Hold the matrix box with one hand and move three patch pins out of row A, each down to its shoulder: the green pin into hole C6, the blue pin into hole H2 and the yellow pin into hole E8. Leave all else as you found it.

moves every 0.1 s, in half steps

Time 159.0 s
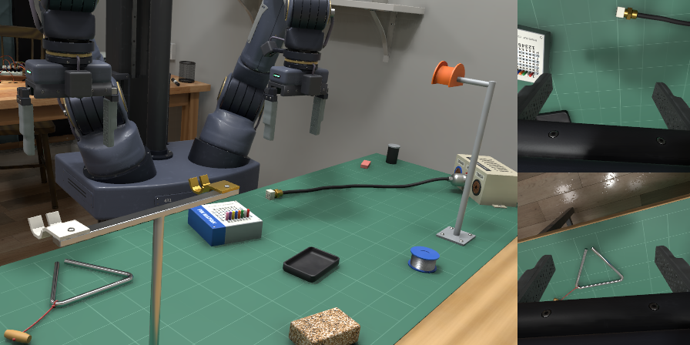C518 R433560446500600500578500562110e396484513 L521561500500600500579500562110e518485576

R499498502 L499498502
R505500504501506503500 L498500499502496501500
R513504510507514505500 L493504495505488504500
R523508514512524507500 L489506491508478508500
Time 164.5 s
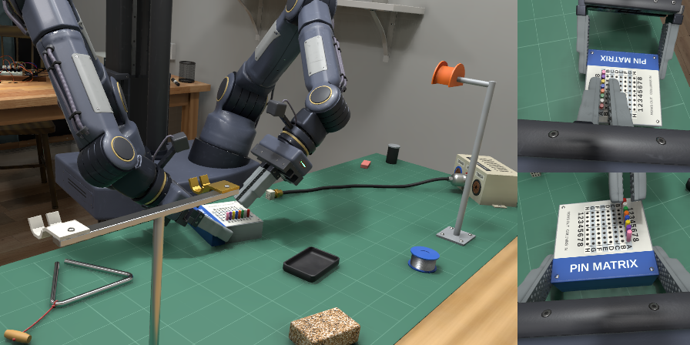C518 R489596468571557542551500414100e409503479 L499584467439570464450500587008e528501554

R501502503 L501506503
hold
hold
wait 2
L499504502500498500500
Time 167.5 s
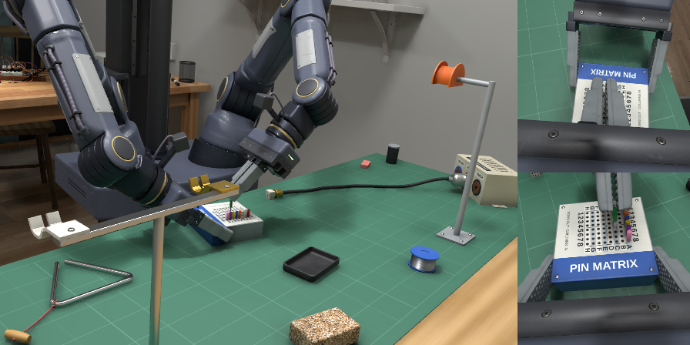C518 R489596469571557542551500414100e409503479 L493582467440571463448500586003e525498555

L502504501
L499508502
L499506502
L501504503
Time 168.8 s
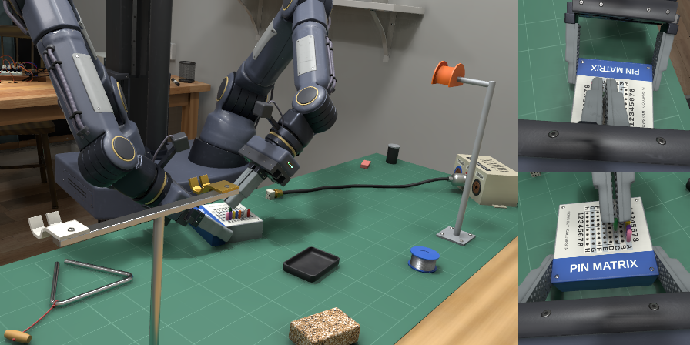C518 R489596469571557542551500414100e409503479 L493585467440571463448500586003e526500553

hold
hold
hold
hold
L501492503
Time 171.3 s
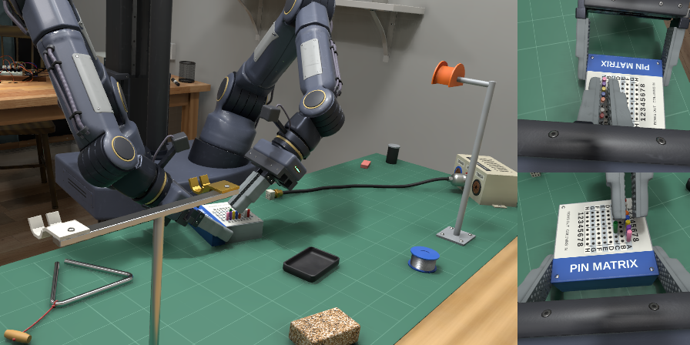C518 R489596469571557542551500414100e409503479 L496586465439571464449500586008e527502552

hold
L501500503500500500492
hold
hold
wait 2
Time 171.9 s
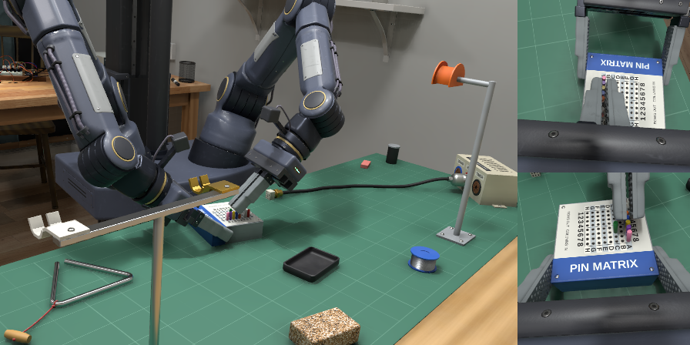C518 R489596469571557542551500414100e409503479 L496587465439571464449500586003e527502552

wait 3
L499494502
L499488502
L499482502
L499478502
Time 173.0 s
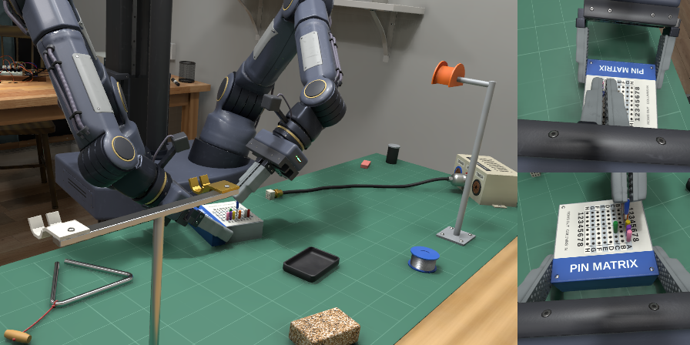C518 R489596469571557542551500414100e409503479 L496582466439571464449500586003e526500554

L495496528
L495496533
L495498533
L498498532
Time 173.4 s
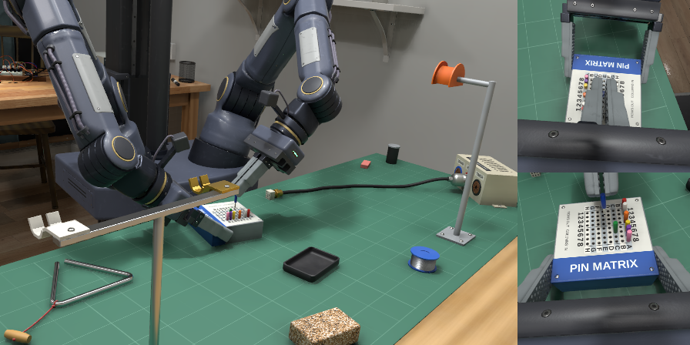C518 R489596469571557542551500414100e409503479 L495581472439571464449500586003e527497558

L498500532
L498502525
L498504516
L500504506
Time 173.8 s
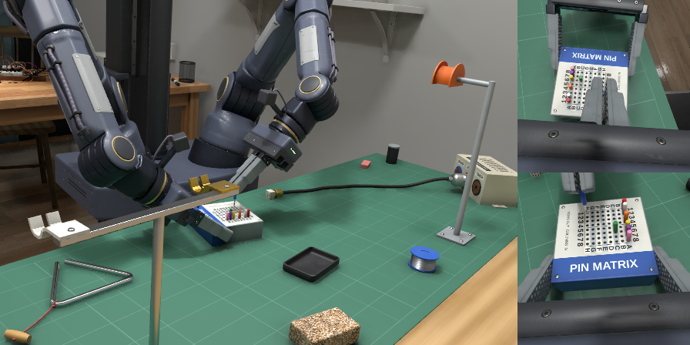C518 R489596469571557542551500414100e409503479 L495582477439571464449500586003e527495562

hold
hold
hold
L501502503
L501506503
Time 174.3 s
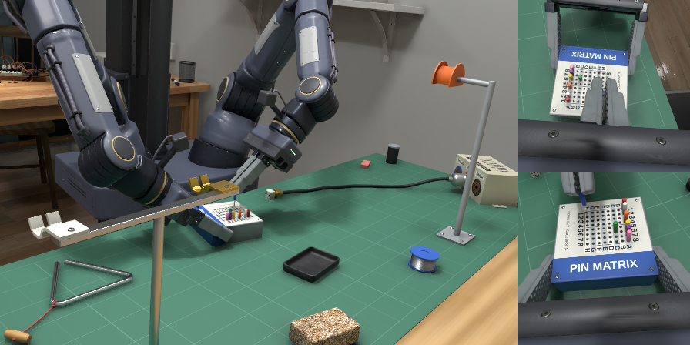C518 R489596469571557542551500414100e409503479 L495582477439571464449500586003e528495561

L501508503
L499506502
hold
hold
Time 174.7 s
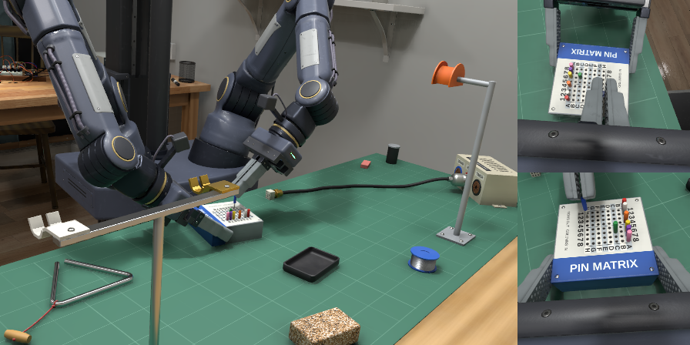C518 R489596469571557542551500414100e409503479 L495584477439571464449500586003e528496561

L499500502
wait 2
L499506502
L499510502
L499514502
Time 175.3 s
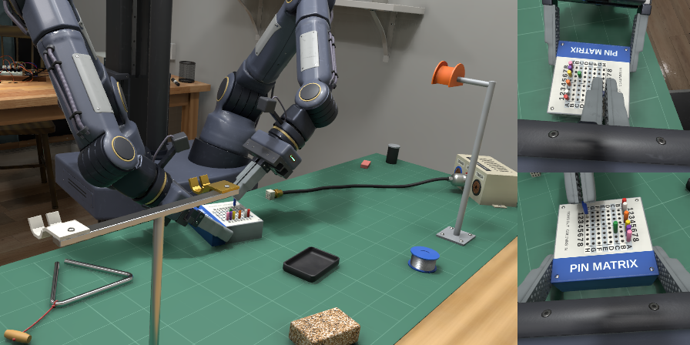C518 R489596469571557542551500414100e409503479 L495585477439571464449500586003e528496560

L499514502
L499512502
L501508503500500500510
L501504503500500500506
hold
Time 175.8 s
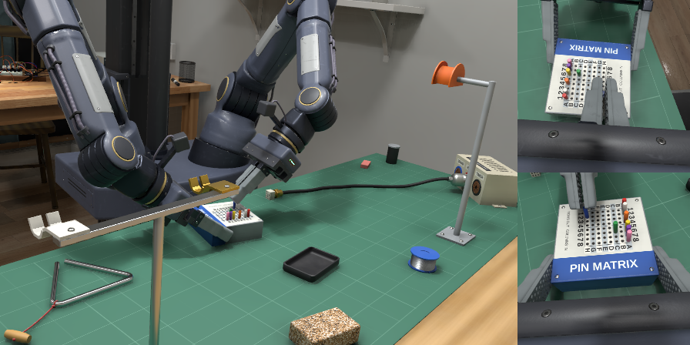C518 R489596469571557542551500414100e409503479 L495587477439570464449500586003e529497559

hold
hold
L499498502
L499498502
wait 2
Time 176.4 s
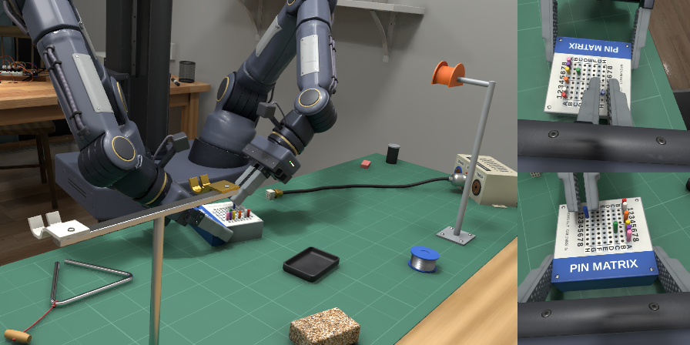C518 R489596469571557542551500414100e409503479 L495588477439571464449500586008e529497559

L499490502
L500480500500502500500
L502482496498510504500
L500490489497520507500
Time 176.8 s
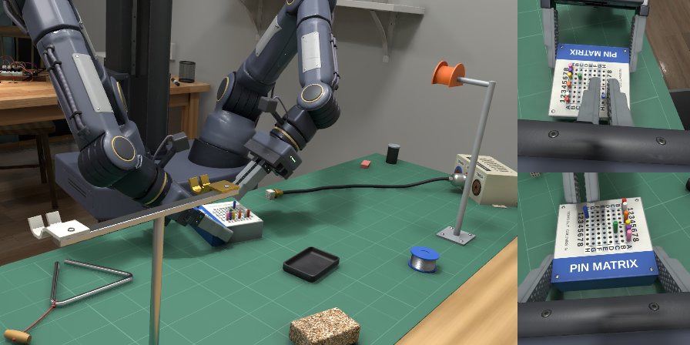C518 R489596469571557542551500414100e409503479 L495585476437570466452500588008e529497559

L501494483497524507500
L500494478497526507500
L501494477498526510500
L501498477498526510500
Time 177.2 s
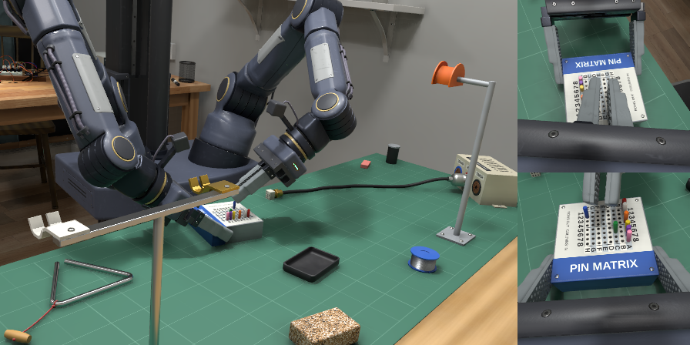C518 R489596469571557541551500414100e409503479 L495584471427565479471498596008e532504552

L499498476497526507500
L499500476497526507500
L501502481496524509500
L502504486496522509500
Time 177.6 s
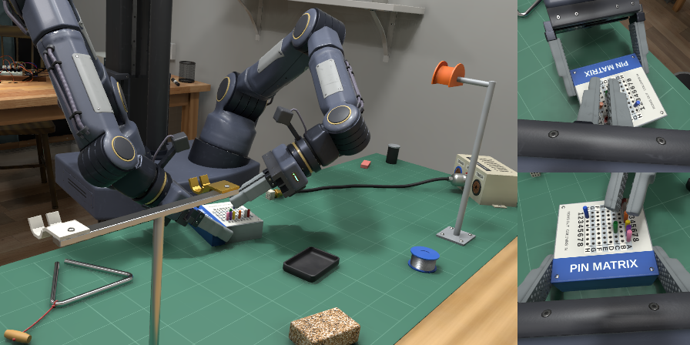C518 R489596469571557541551500414100e409503479 L495584466420560492489500599008e533515543

L499506493498516506500
L498506499
hold
hold
hold
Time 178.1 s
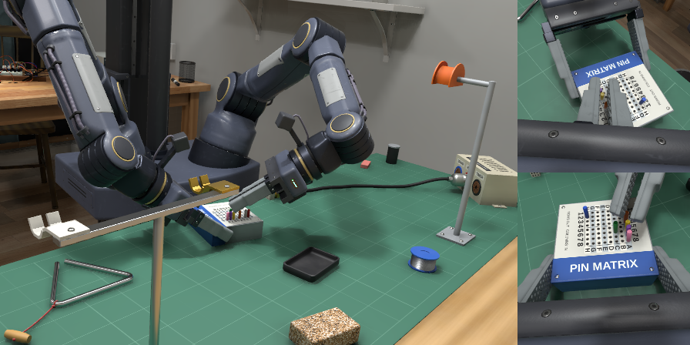C518 R489596469571557541551500414100e409503479 L495585465419559495494500600008e533519539

L499504502
L499506502501498498492
L501506503
hold
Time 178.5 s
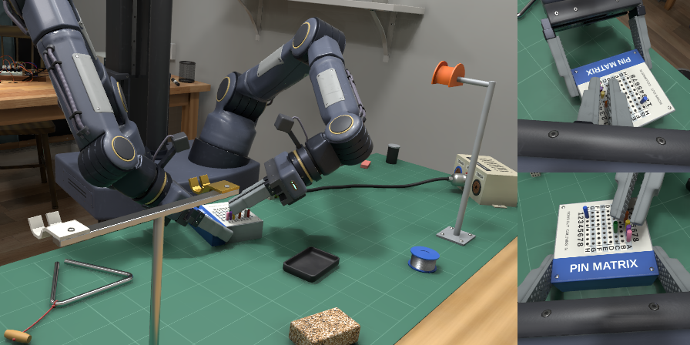C518 R489596469571557541551500414100e409503479 L495586465420559495493500600008e533519539

hold
R499502502 L499498502
hold
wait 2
L499494502
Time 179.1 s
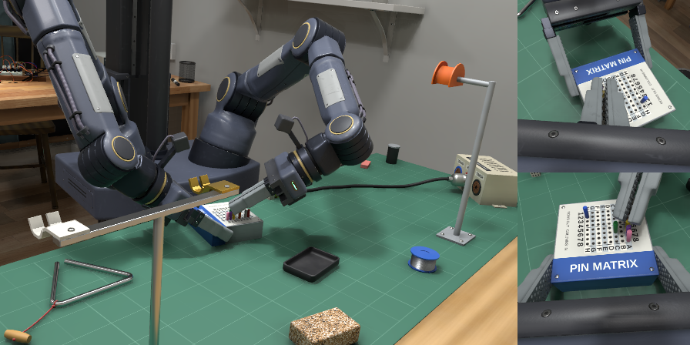C518 R489596469571557542551500414100e409503479 L495587465420559495493500600003e533519539

L499490502
L499482502
L501478503
L501478503
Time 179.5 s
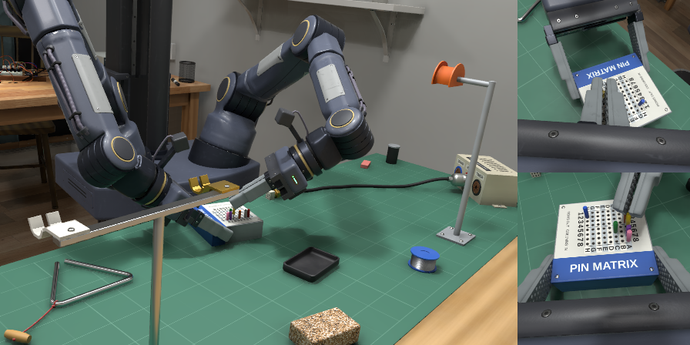C518 R489596469571557542551500414100e409503479 L495584465420560495493500600003e533518540

L498482504
L488488508
L479492515
L475498520
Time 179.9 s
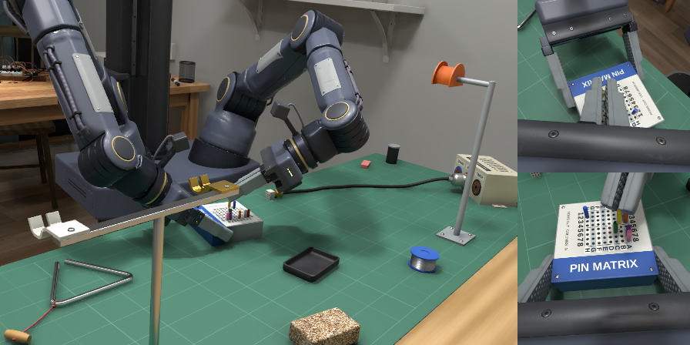C518 R489596469571557542551500414100e409503479 L492581467420559495493500600004e532516541

L475500518
L484504513
L493504506
hold
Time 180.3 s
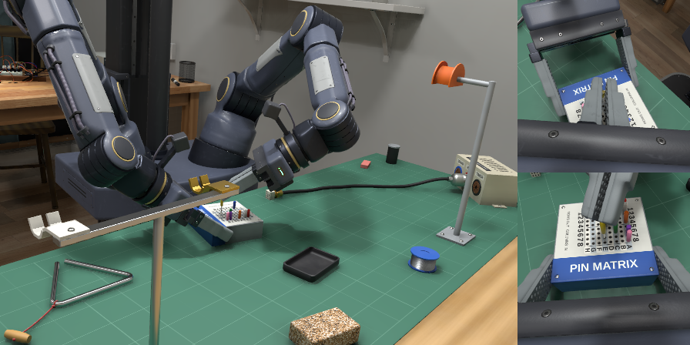C518 R489596469571557542551500414100e409503479 L490582469420559495493500600004e531513543

hold
hold
L501502503
L501504503
L501506503
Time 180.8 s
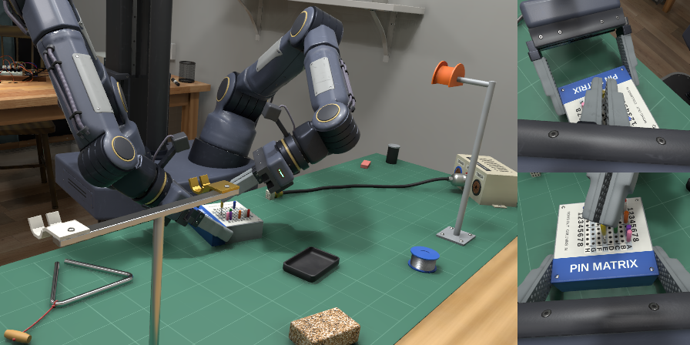C518 R489596469571557542551500414100e409503479 L490583469420559495493500600004e532514542

L501506503
hold
hold
hold
L499506502
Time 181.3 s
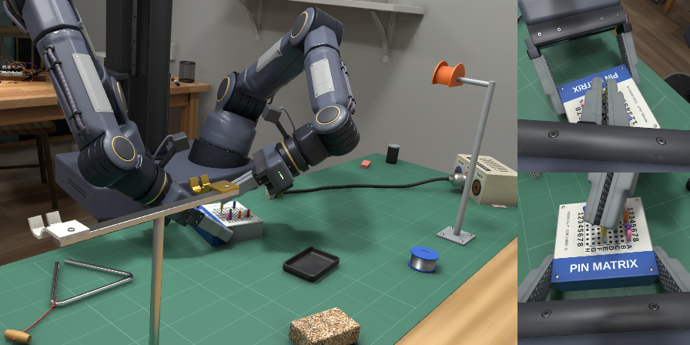C518 R489596469571557542551500414100e409503479 L490584469420559495493500600004e532514542

L499512502
L501516503
L501514503
L501512503
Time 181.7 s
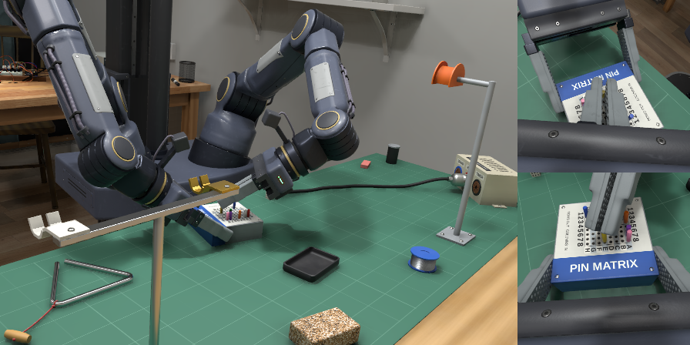C518 R489596469571557542551500414100e409503479 L490586469419559495493500600004e532515542

L499508502500500500510
L499506502498500499506
hold
L499506502501500498500
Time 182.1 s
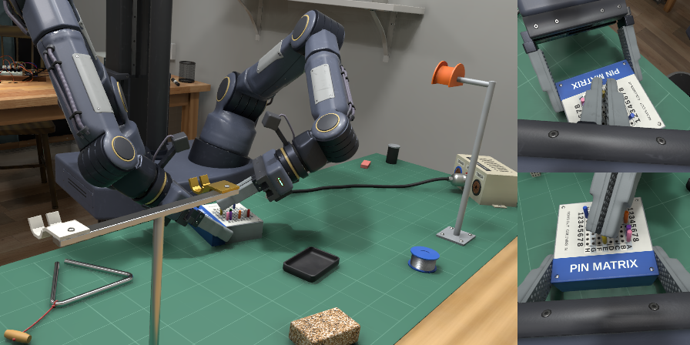C518 R489596469571557542551500414100e409503479 L490587469419559494493500600004e532516541

hold
L499498502
hold
hold
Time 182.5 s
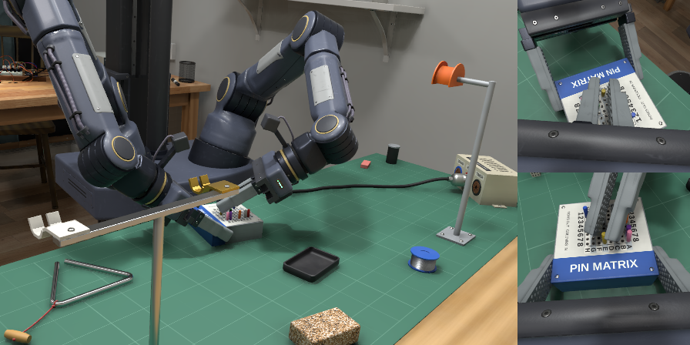C518 R489596469571557542551500414100e409503479 L490587469420559495493500600009e532516541

hold
R499500502500500500510 L501488503
L501478503500500500540
L501472503500500500540
R499498502 L502472501500500500540
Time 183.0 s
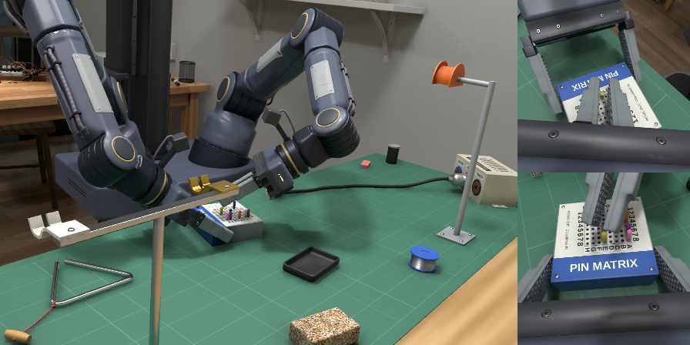C518 R489596468571557542551500414110e409503479 L490584469420559495493500600009e532514542

L506468502500500500540
R499494502 L512462503498500499540
R494482500 L520458504498500499540
R487466495 L526454504500500500540
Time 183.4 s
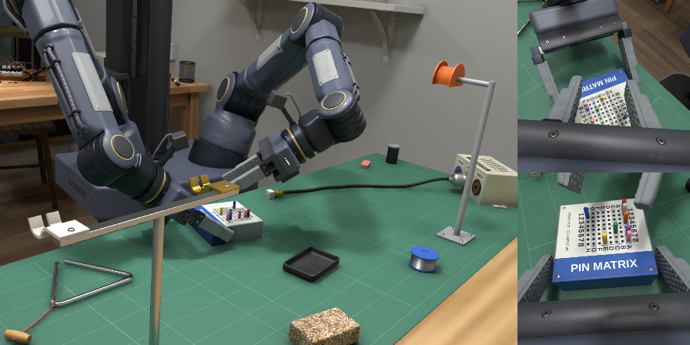C518 R488595468571557542551500414110e409502480 L492578469420560494493500600046e532512544

R480446490 L534452506500500500540
R477432488 L541452506499500502540
R473424487 L547454506499500502528
R473422487 L550456505
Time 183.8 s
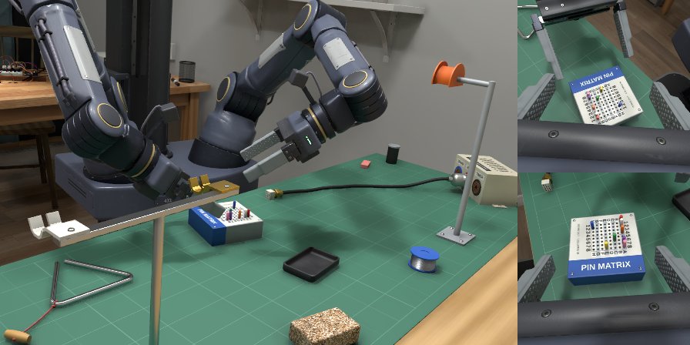C518 R483582465571557541550500414110e405496487 L501567470420559494493500600110e534510547

R475430487 L545462506
R479442489 L539472505
R487464495 L524484504
hold
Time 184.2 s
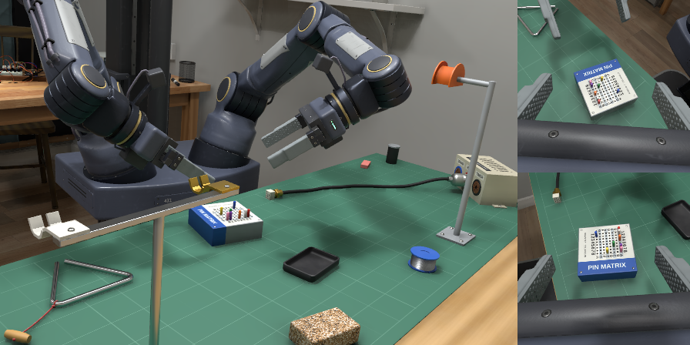C518 R479570463571557541551500414110e403492494 L508561470420559494493500600110e536511548

hold
hold
hold
hold
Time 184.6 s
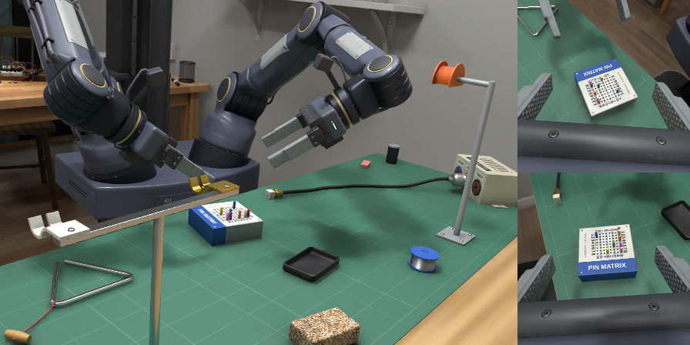C518 R479570463571557542551500414110e403492494 L509561470420559495493500600110e536511548

hold
hold
hold
hold
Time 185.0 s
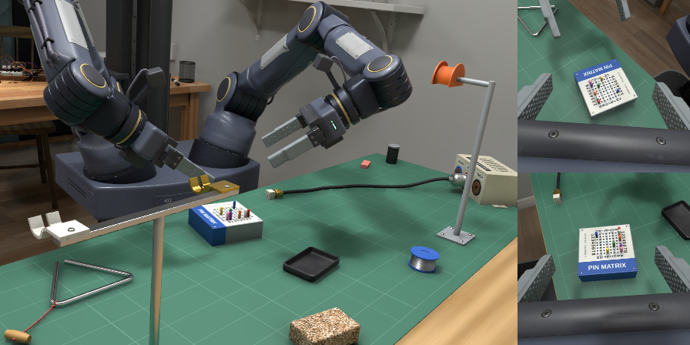C518 R479570463571557542551500414110e403492494 L508561470420559495493500600110e536511548

done
